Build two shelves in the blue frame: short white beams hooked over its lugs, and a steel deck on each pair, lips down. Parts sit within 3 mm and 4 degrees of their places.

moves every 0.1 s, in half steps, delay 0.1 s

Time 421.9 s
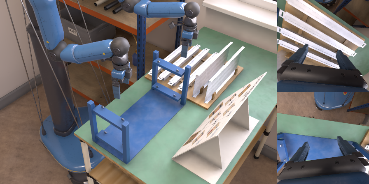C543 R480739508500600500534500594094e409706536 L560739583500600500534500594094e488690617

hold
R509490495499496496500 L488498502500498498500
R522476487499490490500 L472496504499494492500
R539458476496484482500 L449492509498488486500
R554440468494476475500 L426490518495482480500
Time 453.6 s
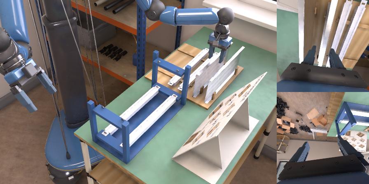C543 R423678428551580470537511592094e381685503 L592733556499600500422499562046e517681583

L500522500
hold
L500498500
hold
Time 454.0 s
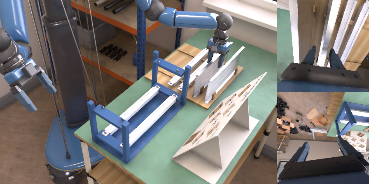C543 R423678428551580470537511592094e381685503 L591739556500600500422500562046e516681583

L498500500500500498460
L500500500500500498460
L500498500500500500460
hold
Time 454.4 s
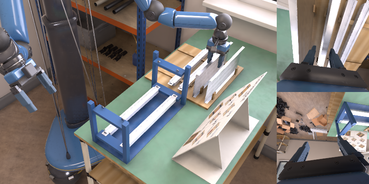C543 R423678428551580470537511592094e381685503 L591739556500600500422500562037e516682583

L500500502500500500463
hold
hold
hold
L500496500
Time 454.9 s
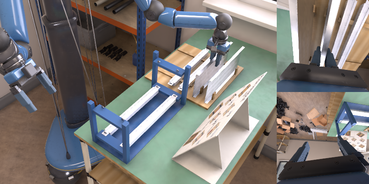C543 R423678428551580470537511592094e381685503 L591739556500600500422500562018e516682583

L500478500
L500454500
L498434502500502500500
L493426505500506500500
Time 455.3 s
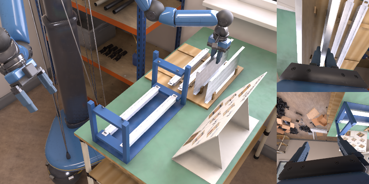C543 R424678428551580470537511592094e381685503 L591733556500600500422500562018e516682583

L482442517497516496500
L475464524497522494500
L480484517500516498500
L493492507
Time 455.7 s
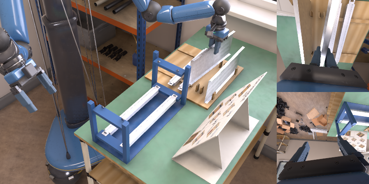C543 R423678428551580470537511592094e381685503 L587722560503600499430503572018e513684585

L500498500500500500500
hold
L496496503500502500500
L484494514500514498500
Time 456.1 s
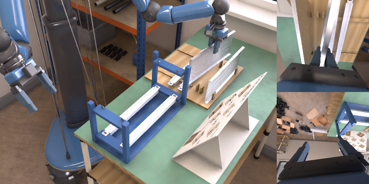C543 R424678428551580470537511592094e381685503 L587722560502600499431502572018e513684585

L470496528499528494500
L452500545497544490500
L439502557497556490500
L434506560501562490500
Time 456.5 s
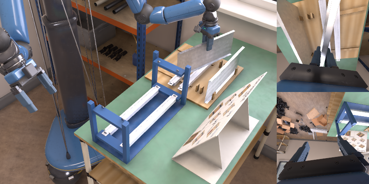C543 R424678428551580470537511592094e381685503 L579723567507600496453507588018e505689589

L433508558505566489500
L439508553507568493500
L448508546511568494500
L457506536512568496500
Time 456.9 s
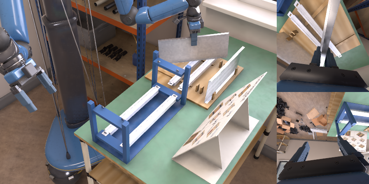C543 R423678428551580470537511592094e381685503 L564725581512599495510504599018e484697597

L464504531512568496500
L473502526512568496500
L478500519512570496500
L484498514510570497500
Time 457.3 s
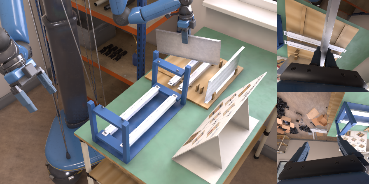C543 R423678428551580470537511592094e381685503 L558726586513599497560495580018e477698599

L488498512508570497500
L489498510506568497500
L489498508506568497500
L485498506505568495500
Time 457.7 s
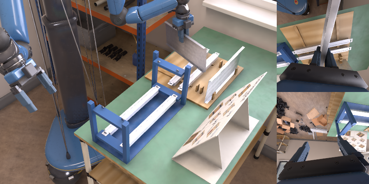C543 R423678428551580470537511592094e381685503 L555726588513599495590491543018e475698600

L480498505505568495500
L472500504506570497500
L466502503508570499500
L459504496510566499500
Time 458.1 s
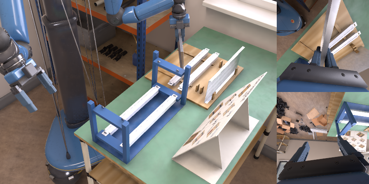C543 R423678428551580470537511592094e381685503 L549727589512599493598487483018e469699600

L452506487512564498500
L445508469514560500500
L439506450514552500500
L431504427508540501500
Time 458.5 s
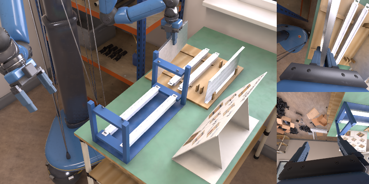C543 R423678428551580470537511592094e381685503 L539729584510599499582491444018e462699601

L423500410500530500500
L414498405494518497500
L409498410487508494500
L403496413481500493500
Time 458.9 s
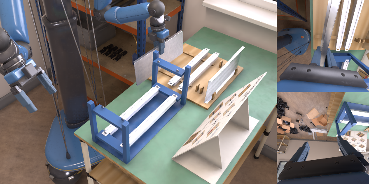C543 R423678428551580470537511592094e381685503 L522730565512599497569489429018e454698608

L402494417477494493500
L406492422477490491500
L413492427477488491500
L417490427476486489500
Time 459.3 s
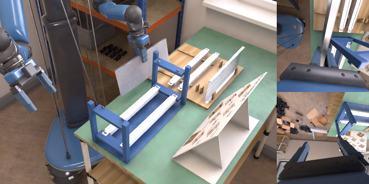C543 R423678428551580470537511592094e381685503 L499729545522596481571471436018e454694626

L419490428474486487500
L421490426474488485500
L423490428473488484500
L426488430471488482500
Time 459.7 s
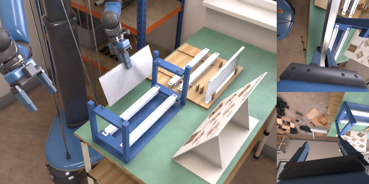C543 R424678428551580470537511592094e381685503 L484727531534589468572454448018e465695628

L430488429468492472500
L438486432468496462500
L468486442472500455500
L504490453475504451500
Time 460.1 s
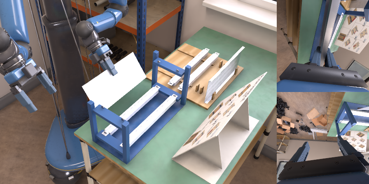C543 R423678428551580470537511592094e381685503 L470725516556568453560427466018e473697616

L540496452474504447500
L567500444472502445500
L586510434473500451500
L593520428477498463500
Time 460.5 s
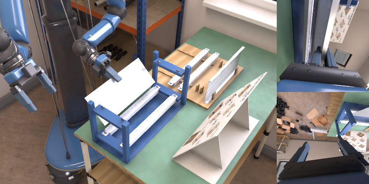C543 R423678428551580470537511592094e381685503 L483726501576526440521404484018e469698609

L590524433487498480500
L579524441497498492500
L557524460500498500500
L536522481500500502500
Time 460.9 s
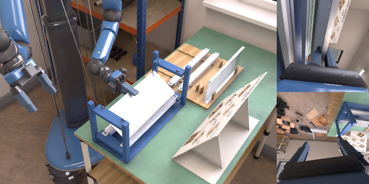C543 R423678428551580470537511592094e381685503 L499732488578516439513401490018e466699599

L521514493500500502500
L512506498
L504500501
hold
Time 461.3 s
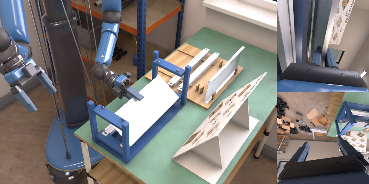C543 R423678428551580470537511592094e381685503 L502734487577518439514402489018e466699598

L500498502500500498500
hold
L500498502
L499510504498502498500
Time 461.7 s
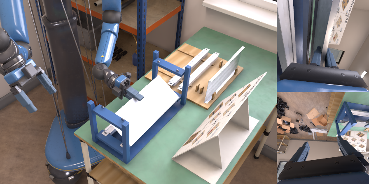C543 R423678428551580470537511592094e381685503 L502734487578518439514402489018e466699598

L495526507
L489532512
L484530512
L482530515
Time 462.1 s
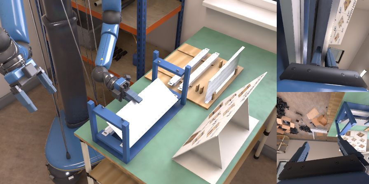C543 R423678428551580470537511592094e381685503 L500740488577516438513401490018e465699597

L484528514
L486524512
L488520512
L493510507
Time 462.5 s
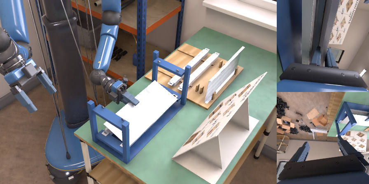C543 R423678428551580470537511592094e381685503 L497746491577516438512401490018e465699596

hold
hold
L498500502502500502510
L498500502502500502506
hold
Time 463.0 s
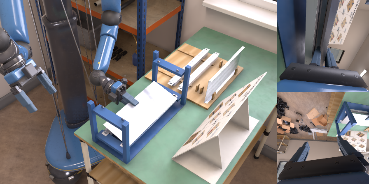C543 R423678428551580470537511592094e381685503 L497747491577517439513401490018e465699596

hold
hold
hold
hold
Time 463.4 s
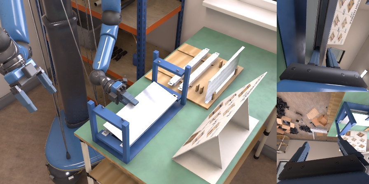C543 R423678428551580470537511592094e381685503 L497747491577517439513401489025e465699596

L498496502
L494494503
L487496510503500504500
L478498517505500505500
L475498522505500507500
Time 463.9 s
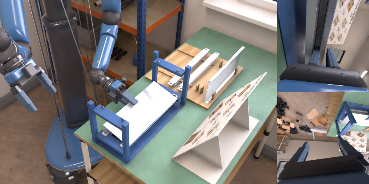C543 R423678428551580470537511592094e381685503 L495747493577519439515402488024e465699599

L476498519505500507500
L484500514505500505500
L491502507503500504500
L496506503
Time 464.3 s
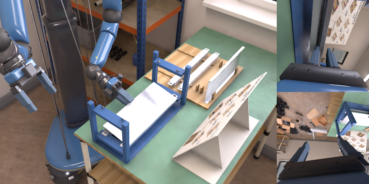C543 R423678428551580470537511592094e381685503 L490747496576525440520403484024e466699601

L498514502
L500518500
L500518500
L500516500
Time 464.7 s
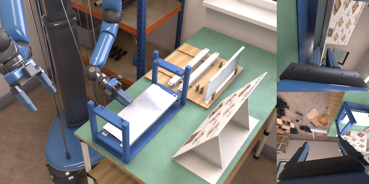C543 R423678428551580470537511592094e381685503 L490750496575526440520403484024e466699600

L500516502502500502500
L498512502
L495506505502500502500
L486502512
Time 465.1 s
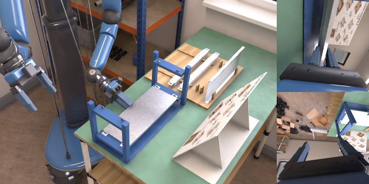C543 R423678428551580470537511592094e381685503 L490753496575527440521404483024e465699599

L480500517503500504500
L486500512
hold
hold
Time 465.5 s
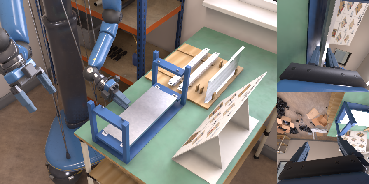C543 R423678428551580470537511592094e381685503 L487754499575529440523404482024e466699601

L500500500
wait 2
L506492515497490505528
L512484531493478511500
L519476548490464518500
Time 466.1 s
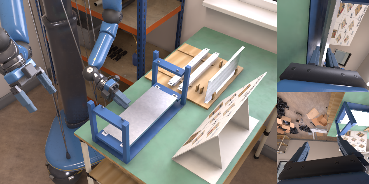C543 R423678428551580470537511592094e381685503 L488753501577530444526405485024e466699602

L525470563487454522500
L529468577484446527500
L532466582482440529500
L534466586480438529500
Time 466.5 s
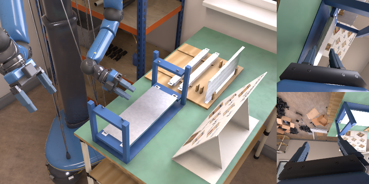C543 R423678428551580470537511592094e381685503 L493746516586541470545411508052e468699606

L534470586480438529500
L536472588478438529500
L538476588478440529500
L542478585478440529500
